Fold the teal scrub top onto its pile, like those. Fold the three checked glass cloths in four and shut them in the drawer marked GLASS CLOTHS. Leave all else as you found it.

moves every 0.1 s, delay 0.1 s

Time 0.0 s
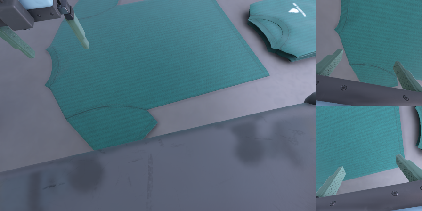C567 R549548349500600500598500521110e609506304 L445560316500600500597500522110e386516267 E487567

hold
E491490
E469465
E443436
E425417
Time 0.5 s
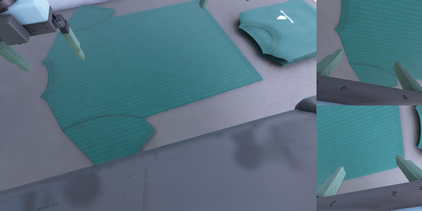C560 R537549351500600500595500532110e602507313 L437561307500600500594500533110e384517252 E481560

E427419
E448442
hold
hold
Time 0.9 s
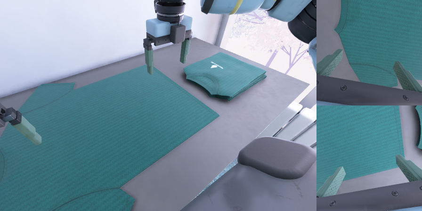C544 R508553351500600500584500554110e580512330 L422565284500600500584500555110e384521218 E467544

hold
hold
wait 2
E501500
E514497
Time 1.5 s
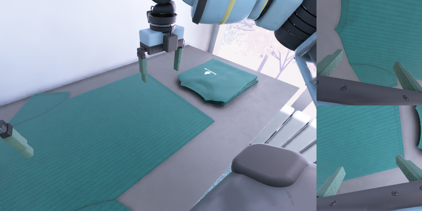C543 R505553351500600500583500556110e578512332 L421565282500600500582500557110e384521215 E466543

E542490
E575481
E599475
E606473
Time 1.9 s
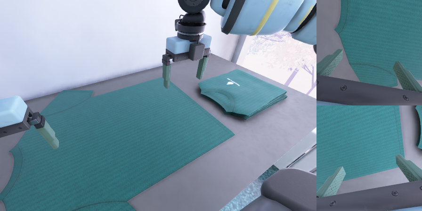C539 R536554345500600500595500532110e601513308 L437567300500600500594500534110e384523245 E481539

E593477
E563485
hold
hold
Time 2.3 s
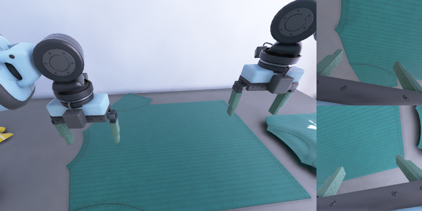C534 R570556327500600500600500500110e621515271 L462568317500600500600500502110e395524281 E499535

hold
hold
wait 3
E513501
E540505
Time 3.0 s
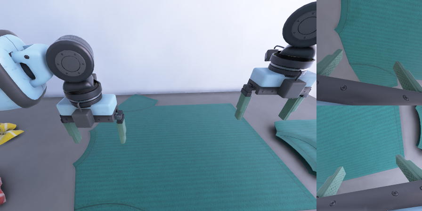C534 R572556326500600500600500499110e621515269 L463568317500600500600500500110e395524283 E500534

E575509
E605513
E622515
E622515
